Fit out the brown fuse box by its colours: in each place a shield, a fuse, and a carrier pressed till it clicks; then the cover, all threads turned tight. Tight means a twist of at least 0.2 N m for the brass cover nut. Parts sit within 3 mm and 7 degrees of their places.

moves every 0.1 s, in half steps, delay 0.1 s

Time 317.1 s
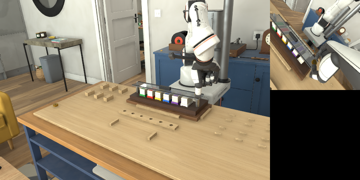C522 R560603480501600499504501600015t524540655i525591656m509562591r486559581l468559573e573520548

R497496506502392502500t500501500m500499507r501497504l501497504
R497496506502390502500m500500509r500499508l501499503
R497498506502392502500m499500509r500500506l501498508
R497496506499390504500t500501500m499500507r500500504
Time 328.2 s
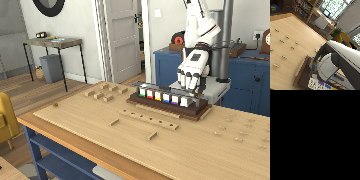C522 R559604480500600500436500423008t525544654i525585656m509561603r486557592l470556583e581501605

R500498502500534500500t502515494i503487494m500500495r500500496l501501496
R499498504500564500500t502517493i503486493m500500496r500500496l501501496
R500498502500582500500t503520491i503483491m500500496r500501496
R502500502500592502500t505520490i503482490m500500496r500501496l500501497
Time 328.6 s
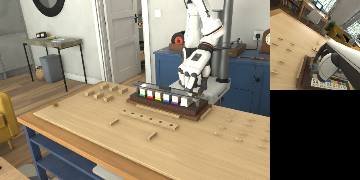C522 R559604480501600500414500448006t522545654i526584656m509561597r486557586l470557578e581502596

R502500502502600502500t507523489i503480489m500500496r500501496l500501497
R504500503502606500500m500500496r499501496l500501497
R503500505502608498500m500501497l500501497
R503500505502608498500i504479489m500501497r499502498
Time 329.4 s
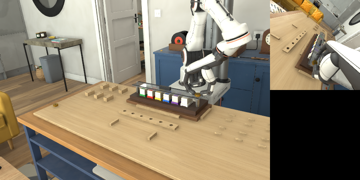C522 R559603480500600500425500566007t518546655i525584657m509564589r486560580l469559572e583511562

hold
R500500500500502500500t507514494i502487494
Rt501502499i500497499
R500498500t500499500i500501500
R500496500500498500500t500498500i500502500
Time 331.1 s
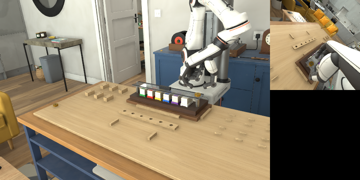C522 R560596480500600500404500528021t523537655i524597657m509562605r486557592l470556584e583505576

R464496511500494500500
R437494519500490500500
R414492524500488500500
R401492528500486502500
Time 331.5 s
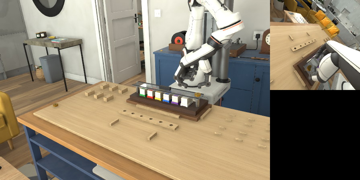C522 R550595483501600500403501523021t523537655i524597657m509562605r486557593l470556585e580504581

R397492530500484502500
R393494529498484502500
R393496529498484502500
R395500531500484502500
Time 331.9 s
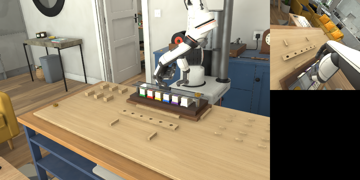C522 R524594489501600500400501509021t523537655i524597657m509562605r486557593l470556585e578502589

R395504529500486502500
R395508529499486504500
R395512529499484504500
R397514530497484504500
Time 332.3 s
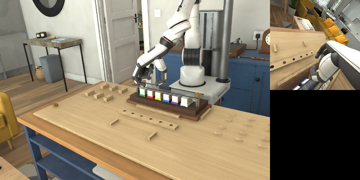C522 R504596495502600501400502499021t523537655i524597657m509562605r486557593l470556585e575502591

R395516529497486504500
R395516529499486504500
R395516527499484504500
R395516527500484502500
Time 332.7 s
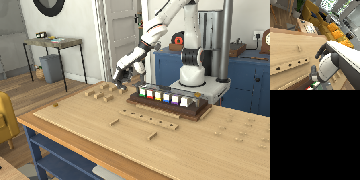C522 R479600501501600501401501485021t523537655i524597657m509562605r486557593l470556585e570503589

R395516529498486502500
R397516530497486504500
R397516530499486504500
R395516527499484504500
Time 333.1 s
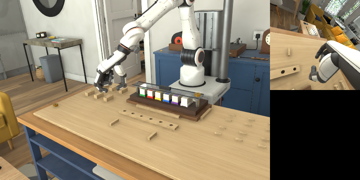C522 R456604507501600501403502474021t523537655i524597657m509562605r486557593l470556585e560506585

R395516527497484504500
R395516529498486502500
R395516529498486502500
R395516527497484504500
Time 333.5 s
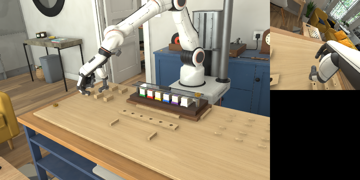C522 R433608513502600501407502463021t523537655i524597657m509562605r486557593l470556585e545511581

R395516527499484504500
R397516528500486502500
R397518528498486502500
R397518528497484504500
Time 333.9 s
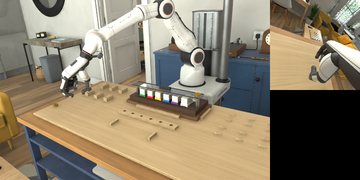C522 R413611518502600501412502453021t523537655i524597657m509562605r486557593l470556585e528522580

R399522526497484504500
R408528523498486502500
R418536521498488502500
R441532514497492504500
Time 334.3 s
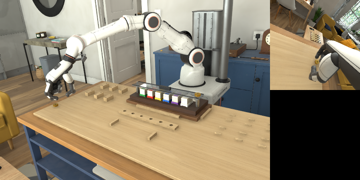C522 R390618524501600501418502442021t523537655i524597657m509562605r486557593l470556585e511540580

R464522509497496504500
R485510504
hold
R502498500500500502500
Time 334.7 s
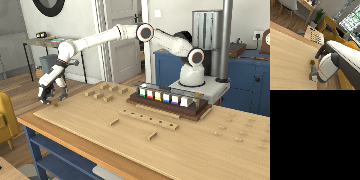C522 R385621526501600500419500441021t523537655i524597657m509562605r486557593l470556585e507546580

hold
R502500498
R499508494
R497518492
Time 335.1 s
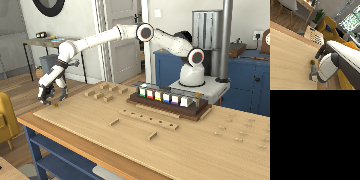C522 R384622525500600500419500441021t523537655i524597657m509562605r486557593l470556585e506547580

R499522496
R502520500
R502510500
hold
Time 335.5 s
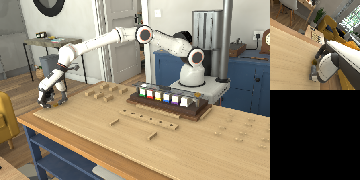C522 R384626525500600500419500441021t523537655i524596656m509562605r486557593l470556585e506548580

hold
R504500501t501503500i500497500
Rt501505500i500495500
hold
Rt500503500i500496501
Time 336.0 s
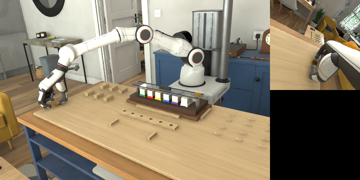C522 R384626525500600500419500441016t524540655i524593656m509562605r486557593l470556585e506548580

Ri501496501
Rt500502500i501495500
Rt500503500i501495500
Rt500503500i500495500
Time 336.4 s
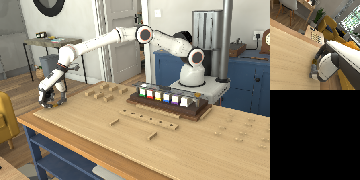C522 R384626525500600500419500441011t524543655i525588656m509562605r486557593l470556585e506548580

Rt500500499i500499499
Rt500502498i500497498m500500496r500501497l501500497
Rt500503498r500500496l501501496
Rt501505499i501496499m500500495r500500496
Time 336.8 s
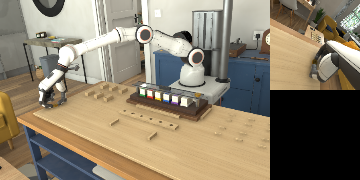C522 R384626525500600500419500441010t524543654i525587656m509562603r486557592l470556583e506548580

Rm500500495r500500496l501501496
Rt500503499r500500496
Rt500503499i500496499m500500496r500501496l500501497
Rt500502499i500497499m500500496r500501496l500501497
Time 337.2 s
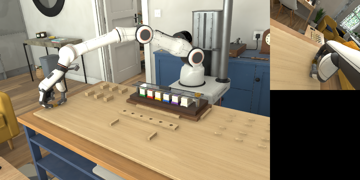C522 R384626525500600500419500441009t524544654i526587656m509562597r486557586l470557578e506548580

R502490500i500498500m500501496r499501497l500501497
R502482500m500501499r499501499l500500499
R502478500m500500502r499501501l500499501
R506478501r500501502
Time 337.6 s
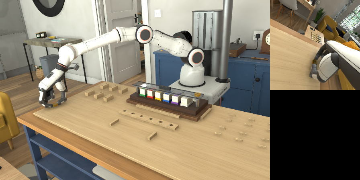C522 R384624525500600500419500441010t524543654i525587657m509563594r486558583l469558576e506548580

R518482501500498500500
R534482503
R558478504500496500500
R580472505500494500500
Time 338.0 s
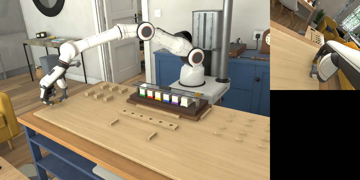C522 R389621525500600500420500440010t524543654i525587657m509562595r486559585l469557577e512538581

R596468506500492500500
R600466506502492498500i500496498m500500499r500500499
R600468506502492498500t501503499m500501498r500501498l501501499
R600468504500492498500t501504499i501496498m500501497r500501497l501501498
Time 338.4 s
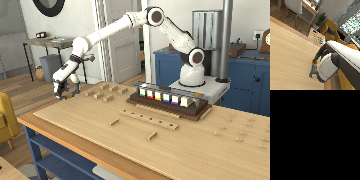C522 R409615526499600500423499436010t524543654i525587656m509562595r486559585l469557577e528521585

R602468506501492496500m500501496r500501497l500501497
R602466506501492496500t500505499i501495498r499501497
R600466506501492496500m500500498r499501497l500501498
R600466506501492496500
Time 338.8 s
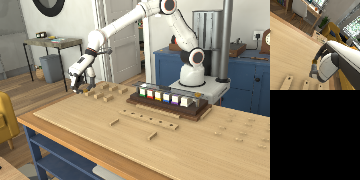C522 R431608527498600499427499432010t525544654i525586656m509564591r486560581l469558574e546509589

R600468506501492496500
R602468506501492496500
R600468506503492496500
R600468506503492496500m500501499
